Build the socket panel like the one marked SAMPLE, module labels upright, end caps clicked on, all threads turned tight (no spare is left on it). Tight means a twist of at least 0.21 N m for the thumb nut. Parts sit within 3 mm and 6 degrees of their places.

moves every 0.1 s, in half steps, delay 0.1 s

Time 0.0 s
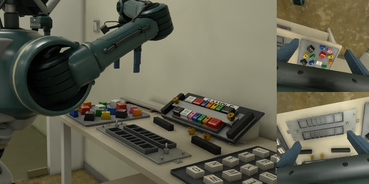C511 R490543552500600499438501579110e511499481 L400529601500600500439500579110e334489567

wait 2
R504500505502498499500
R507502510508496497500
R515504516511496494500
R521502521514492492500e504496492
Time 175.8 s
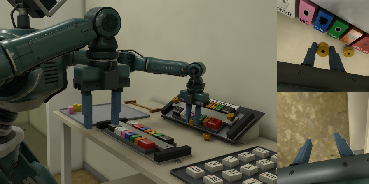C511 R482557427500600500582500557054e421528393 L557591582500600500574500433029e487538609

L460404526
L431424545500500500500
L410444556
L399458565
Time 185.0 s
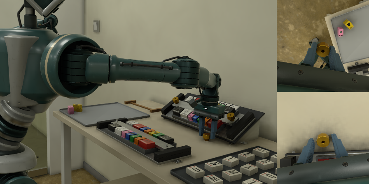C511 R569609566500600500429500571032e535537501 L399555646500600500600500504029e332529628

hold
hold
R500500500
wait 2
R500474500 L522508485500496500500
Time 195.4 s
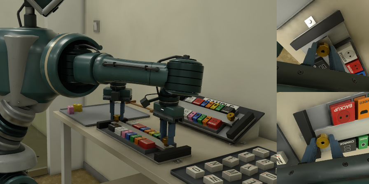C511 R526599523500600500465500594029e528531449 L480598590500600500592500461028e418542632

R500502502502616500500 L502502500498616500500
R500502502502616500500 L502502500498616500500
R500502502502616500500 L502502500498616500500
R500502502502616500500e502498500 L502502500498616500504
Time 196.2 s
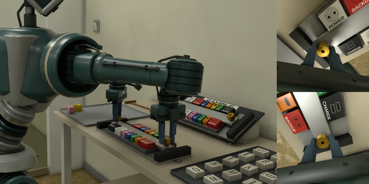C511 R526599522500600499596500528029e528532449 L480598590501600500454500411028e418539632

R501502504502616500500e500496498 L502500499498616501500e502496500
R501502504502616499500 L502500499498616500500
R501502502502616499500 L502500499498616500500
R501502502502616499500 L502500499498616501500
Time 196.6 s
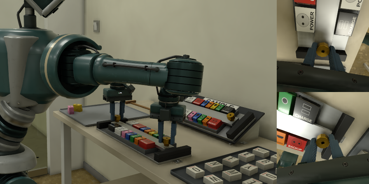C511 R526599522500600499586500449029e528532449 L480598590500600500404500473028e419538632

R501502502502616500500 L500500498498616501500
R501502502502616500500 L500500498500616500500
R501502502502616500500e502498500 L500500498500616500500
R501502502502616500500 L500500498500616502500
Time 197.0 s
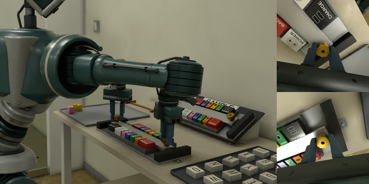C511 R526599523500600499521499402029e528532449 L480598590500600500415500552028e419537632

R501502502502616500500 L500500498498616501500
R501502502502616500500 L500500500498616501500
R501502502502616500500 L500500500498616501500
R502502500502616500500e502496499 L500500500500616502500
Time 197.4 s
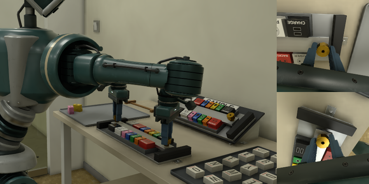C511 R526599523499600500443499418029e528533449 L480598590500600500480500598028e419536632

R502502500500608500500 L500500500498608500500
R502502500500570500500 L500500500498570500500
L500500500500528500500
hold
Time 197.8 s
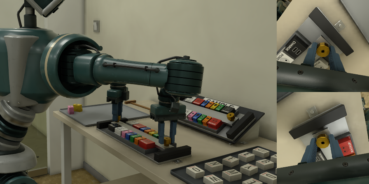C511 R526599523499600500406499466029e528532449 L480598590500600500541500591028e419536632

R502500500500500498500
hold
hold
R502500500500454498510 L500500500500454500510
R500500500500408498508 L500500500500408500509
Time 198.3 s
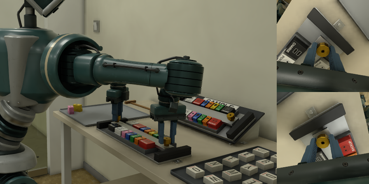C511 R526599523500600500406500465029e528532449 L480598590500600500539500592028e419536632

R500502500500386498500 L500500500500386500500e500498500
R500502500500384500500 L500502500502386500500
R500500500500384500500 L500500500502386500500
R500500500500384500500 L500500500500384500500
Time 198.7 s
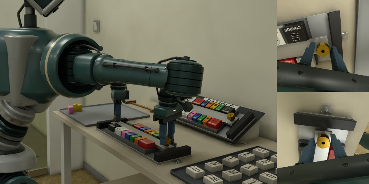C511 R526600523500600500460500408037e528532449 L480598590500600500462500592037e419536632

R500500498500384498500 L500500500500384498500
R500500500500386498500e502494500 L500502500502384499500
R500500500499386498500 L500500500502384500500
R500500500499384498500 L502500500500384500500
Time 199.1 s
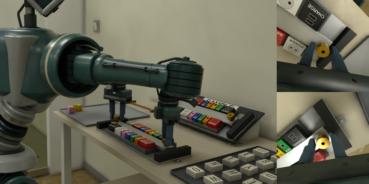C511 R526600523500600500540500408037e528532449 L480598590500600500406500534037e419537632

R500500500500384500500 L502500500500386498500
R500500500500384500500 L500500500502386499500
R500500500500384500500 L498500500502384500500
R500500500500384500500e502496500 L500500500500384500500e500504500
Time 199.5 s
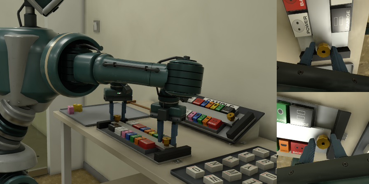C511 R526600523500600500594500467037e528532449 L480598590500600500411500455037e419539632

R500500500500384500500 L502500500500384498500
R502500500500386498500 L500500502502384499500
R500500500499386498500 L498500500502384500500
R500500500498384500500 L500500500500386500500
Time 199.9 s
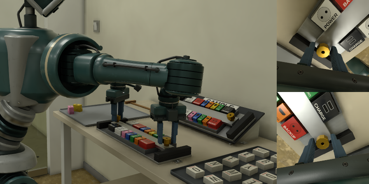C511 R526600523500600500589500546037e528532449 L480598590500600500473500404037e419540632

R500500500500384500500e501494502 L500500500500386500500
R500500500500384500500 L500500502502384500500
R500500500500384500500 L500500500502384500500
R500500500500384500500 L500500498502384499500
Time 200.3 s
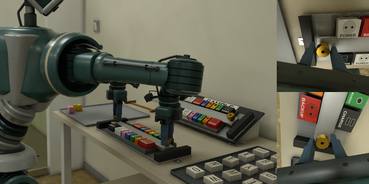C511 R526600523500600500526500597037e528531449 L480598590500600500552500414037e418541632

R500500500500386500500 L500500500502386499500e500506500
R500500500500386498500e501496502 L498500500500386500500e500502502
R500500500500384498500 L498500500500384500500
R500498502500384498500 L500500500502384500500
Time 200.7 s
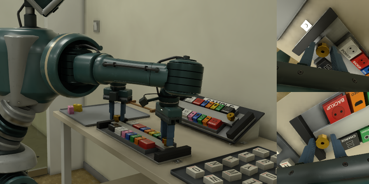C511 R526600523500600500447500585037e528531449 L480598590500600500598500479037e418542632

R498500500498384500500 L500500500502384500500
R500500500498400500485 L500500500500400500485
R500500500500476500500 L500500500500476500500
R500500500500560500500 L500500500500560500500
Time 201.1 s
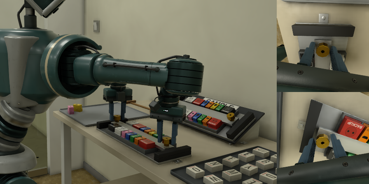C511 R526599523500600500404500528031e528531449 L480598590500600500587500550032e418544632

R500502500500606500500e500496502 L500500500500606500500
R500502500500616502500 L500500500498616500500
R498502500501616502492 L500500500498616500494
R498502500502616500500 L500500500498616501500
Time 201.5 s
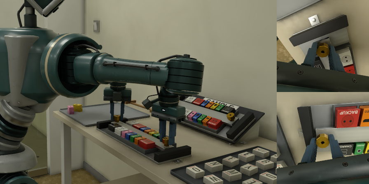C511 R526599523500600500447500585029e528531449 L480598590500600500598500480027e418542632

R498502501502614500500 L500500500498616501500
R498502501502614500500e502498500 L500500500500614502500
R498502501501616502500 L500500500500614502500
R498502501502616500500 L500500500500616502500
